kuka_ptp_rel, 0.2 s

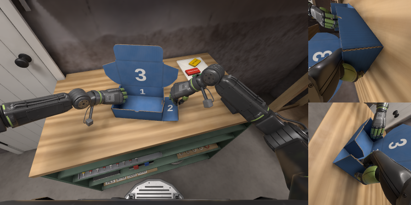R joints 48 37 -47 100 72 -74 -43, 486 -117 65, 19 -7 -98, 9 99 -6, 0, tips 15 39 124, 23 50 125, 4 51 124, -13 52 122, -28 53 109. L joints 70 57 -97 100 75 -13 -60, 545 183 28, 71 -1 -70, 1 100 0, 6, tips 13 -38 124, 21 -58 124, 4 -60 125, -12 -60 121, -27 -64 109. Torso joints 458. Base. Head 0 52. Camera 97 -1 560, 62 0 -79, 0 -100 0

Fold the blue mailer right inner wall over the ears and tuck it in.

R: PTP_REL {A1 2.08, A2 -1.50, A3 -0.61, A4 0.54, A5 -0.92, A6 -1.96, A7 2.72}
R: SET_ring({ring_x 0.2, ring_y -0.9, ring_z -1.1})
L: PTP_REL {A1 0.00, A2 -0.01, A3 -0.01, A4 -0.02, A5 0.05, A6 0.01, A7 -0.04}
L: GRIP(0.0)
